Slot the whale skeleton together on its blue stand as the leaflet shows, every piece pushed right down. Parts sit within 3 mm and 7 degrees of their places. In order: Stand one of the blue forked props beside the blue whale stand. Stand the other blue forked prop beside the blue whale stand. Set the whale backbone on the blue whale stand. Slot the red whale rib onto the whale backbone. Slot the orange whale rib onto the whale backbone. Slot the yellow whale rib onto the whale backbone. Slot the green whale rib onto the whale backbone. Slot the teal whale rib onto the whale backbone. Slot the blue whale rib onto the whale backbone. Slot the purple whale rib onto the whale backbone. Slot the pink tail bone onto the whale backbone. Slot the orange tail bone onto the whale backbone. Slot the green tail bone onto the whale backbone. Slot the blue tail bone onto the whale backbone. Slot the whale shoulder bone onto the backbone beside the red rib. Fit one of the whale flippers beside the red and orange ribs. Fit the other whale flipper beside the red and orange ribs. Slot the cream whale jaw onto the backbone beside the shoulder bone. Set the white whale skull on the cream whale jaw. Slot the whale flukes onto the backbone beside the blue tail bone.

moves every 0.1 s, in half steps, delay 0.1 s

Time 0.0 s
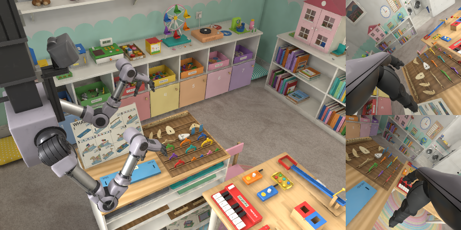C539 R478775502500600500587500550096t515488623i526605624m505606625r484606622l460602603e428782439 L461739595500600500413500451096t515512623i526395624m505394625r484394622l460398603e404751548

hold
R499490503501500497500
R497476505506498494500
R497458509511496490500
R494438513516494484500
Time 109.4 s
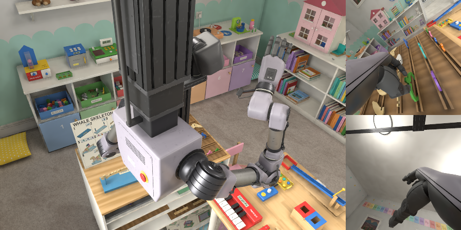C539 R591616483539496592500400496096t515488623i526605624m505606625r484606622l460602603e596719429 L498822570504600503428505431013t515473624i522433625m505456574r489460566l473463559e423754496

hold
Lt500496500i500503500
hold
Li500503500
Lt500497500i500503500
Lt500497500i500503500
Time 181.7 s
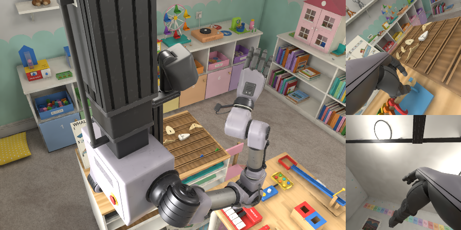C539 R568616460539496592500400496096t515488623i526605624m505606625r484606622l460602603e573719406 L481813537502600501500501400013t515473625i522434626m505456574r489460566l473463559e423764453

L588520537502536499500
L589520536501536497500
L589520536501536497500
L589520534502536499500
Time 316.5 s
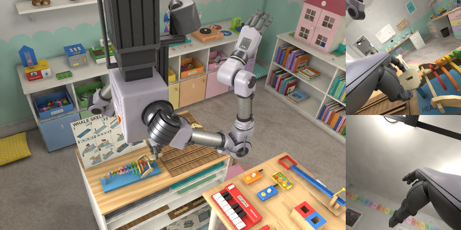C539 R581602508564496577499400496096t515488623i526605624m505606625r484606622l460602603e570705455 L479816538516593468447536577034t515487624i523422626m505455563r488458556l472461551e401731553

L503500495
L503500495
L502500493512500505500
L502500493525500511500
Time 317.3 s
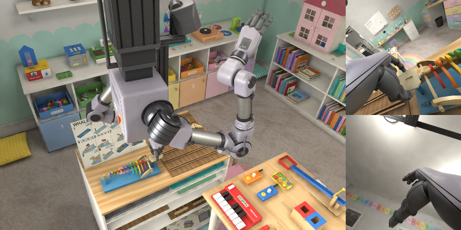C539 R581602508564496577499400496096t515488623i526605624m505606625r484606622l460602603e570705455 L480816537507599487445515582034t515487624i523422626m505455563r488458556l472461551e402733537

L502502499515500508500
hold
hold
hold
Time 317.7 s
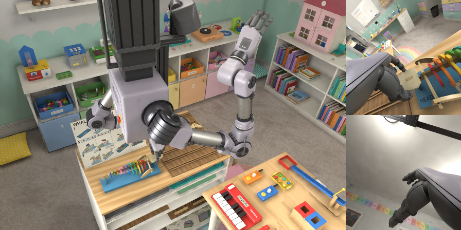C539 R581602508564496577499400496096t515488623i526605624m505606625r484606622l460602603e570705455 L480817537502600498445502583034t515487624i523422626m505455563r488458556l472461551e405734527

L502502499503500501500
L502506499505500503500
L501508497
L500510500
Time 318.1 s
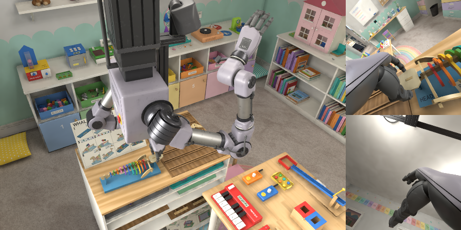C539 R581602508564496577499400496096t515488623i526605624m505606625r484606622l460602603e570705455 L480818537501600500445500583034t515487624i523422626m505455563r488458556l472461551e406734525

L499510503
L500508500
L500508500
L500510500
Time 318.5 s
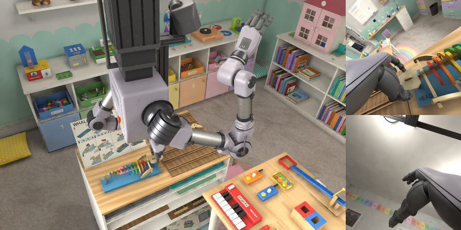C539 R581602508564496577499400496096t515488623i526605624m505606625r484606622l460602603e570705455 L480820537500600500445500583034t515487624i523422626m505455563r488458556l472461551e406735525

hold
hold
hold
Lt502491499i499509499r500499500l500499500
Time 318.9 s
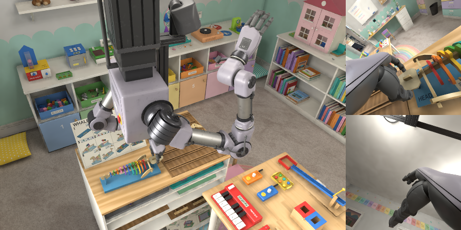C539 R581602508564496577499400496096t515488623i526605624m505606625r484606622l460602603e570705455 L480821537500600500445500583034t515487624i523422626m505455563r488458556l472461551e407735525

Lt501497500i500503500
Lt500501500i500499500r500501500l500501500
Lr500501500l500501500
Lt500501500i500499500
Li500499500
Lt500503500i500497500
Lt500506500i500493500m500501503r500501503l500501502
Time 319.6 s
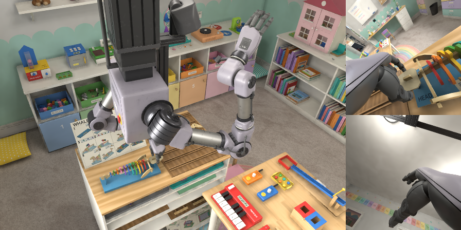C539 R581602508564496577499400496096t515488623i526605624m505606625r484606622l460602603e570705455 L480821537500600500445500583037t514490624i523420626m505455563r488458556l472461551e407735525

Lt500505500m500501506r500501505l500501504
Lt500502500r500500507l500501505
L500498500i500499500m500500506r500501506l500501505
L500490500t501499500m500500505r500501505l500501504
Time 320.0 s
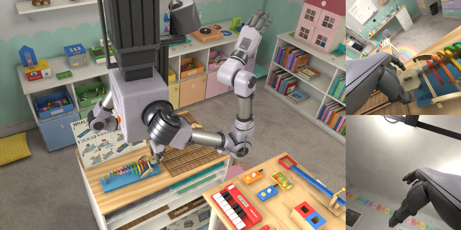C539 R581602508564496577499400496096t515488623i526605624m505606625r484606622l460602603e570705455 L480821537500600500445500583045t514494624i524413626m505456569r489459562l473462555e407735525

L500478500m500500504l500500503
L500462500r500500502
L500450500m500500501
L500448500
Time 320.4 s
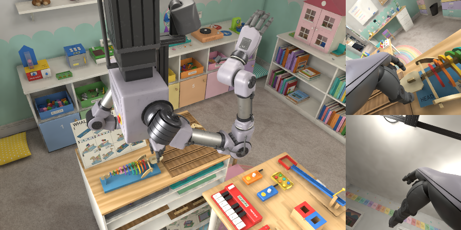C539 R581602508563496577499400496096t515488623i526605624m505606625r484606622l460602603e570705455 L480816537501600501445500583044t515494624i524413626m505456573r489460565l473462559e405734525

L500452500
L500462500
L500474500
hold
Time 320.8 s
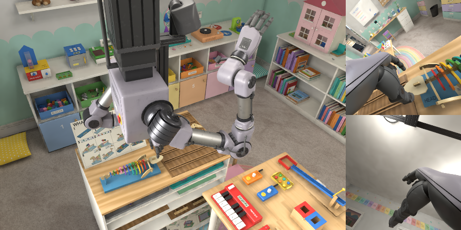C539 R581602508563496577499400496096t515488623i526605624m505606625r484606622l460602603e570705455 L480806537500600501445500583044t515494624i524413626m505456574r489460566l473462559e402731524

L500496500
L500500500
hold
hold
hold
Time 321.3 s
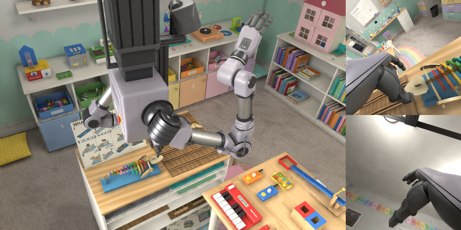C539 R581602508564496577499400496096t515488623i526605624m505606625r484606622l460602603e570705455 L480804537500600500445500583044t515494624i524413626m505456574r489460566l473462559e402731524

Lt500501500i500499500m500500501
Lt500504501i501494501m500499512
Lt500511500i501488500m500486535
Lt500515499i501487500m500463547
Lt500514498i501488498m500443537
Lm500452516
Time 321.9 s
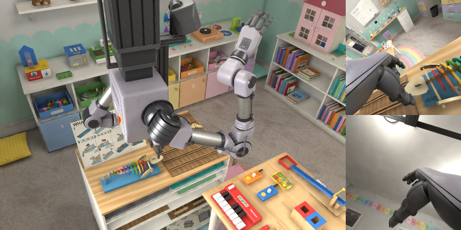C539 R581602508564496577499400496096t515488623i526605624m505606625r484606622l460602603e570705455 L480804537500600500445500583066t515504625i525402626m505444609r489460566l473462559e402731524

Lm500472502
Lm500489499
hold
L504502507500502500500t500497501i500503501m500505500
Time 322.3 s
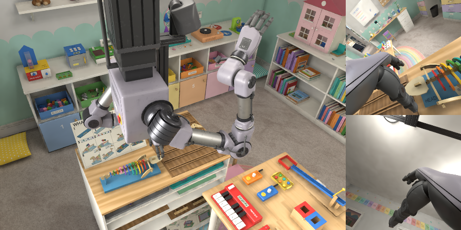C539 R581602508564496577499400496096t515488623i526605624m505606625r484606622l460602603e570705455 L480804537500600500445500583096t515512623i526395624m505395625r489460566l473462559e402731524

L512506517t500493502i499507501m500510500
L524514534501504502500t500490501i499509501m500512500
L537522549501506502500t500489501i499510500m500511500
L548526564500506500500t500489500i499510500m500511500
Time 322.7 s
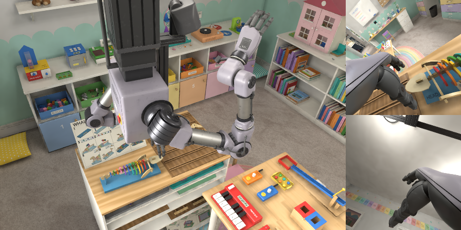C539 R581602508564496577499400496096t515488623i526605624m505606625r484606622l460602603e570705455 L483806541500600501446499584088t515506625i525402626m505403625r489460566l473462559e404734530

L554528575501506502500t500490500i499510500m500505500
L556530581501508502500t500497500i500504500m500505500
L557530580500508500500t500497500i500503500
L557528585500506500500t500499500i500499500m500502500
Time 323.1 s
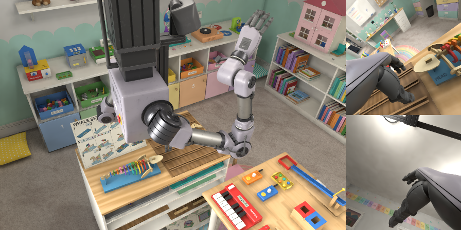C539 R581602508564496577499400496096t515488623i526605624m505606625r484606622l460602603e570705455 L494812556499600501451499587066t515494625i524413626m505412625r489460566l473462559e415741548

L554526583500506500500t500494500i500502500m500502500r500500498l500500499
L554526583500506500500t500500499m500501500r500500501l500500501
L553524586500506500500t500500499i500500499r500500501l500500501
L551522586499506498500t500501500i500500499m500499500r500500501l500500501
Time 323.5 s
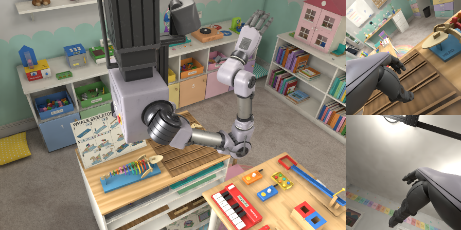C539 R581602508564496577499400496096t515488623i526605624m505606625r484606622l460602603e570705455 L506818575498600500455499589061t515491625i524414626m505415625r489460565l473462559e432745563

L551520586501506497500
L548518583501506497500
L542516571i500500501
L530520553500502500500
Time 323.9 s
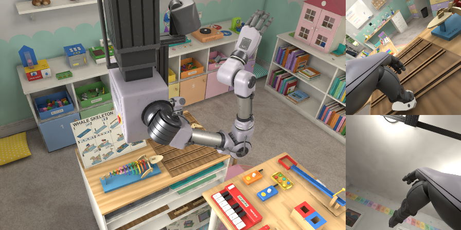C539 R581602508564496577499400496096t515488623i526605624m505606625r484606622l460602603e570705455 L518823593500600500459500591063t515492625i524415625m505415625r489460566l473462560e451745574

L517522528
L506520511
hold
hold
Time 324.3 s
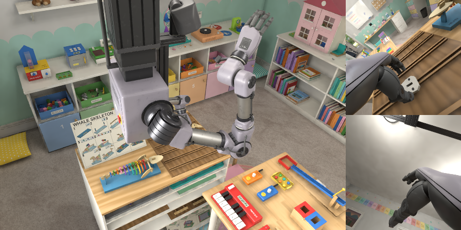C539 R581602508564496577499400496096t515488623i526605624m505606625r484606622l460602603e570705455 L522827601500600499460501592063t515492625i524414626m505414625r489460566l473462560e463743578

hold
hold
L500510500502502499500
L500520500
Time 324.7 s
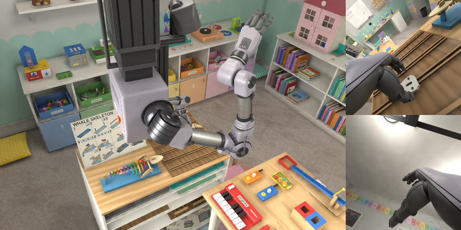C539 R581602508564496577499400496096t515488623i526605624m505606625r484606622l460602603e570705455 L522827601500600500460500592063t515492625i524414626m505414625r489460566l473462560e463743577

L500524500
L501526502
L500524500503498501500
L499518498
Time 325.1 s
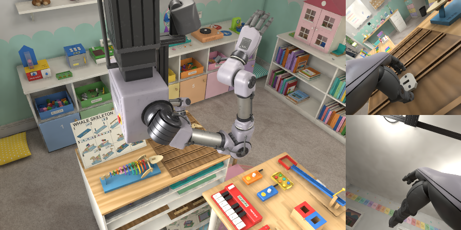C539 R581602508564496577499400496096t515488623i526605624m505606625r484606622l460602603e570705455 L522832601500600500461500592063t515492625i524414626m505414625r489460566l473462560e468742577

L498510501500500500500
hold
hold
L499500498
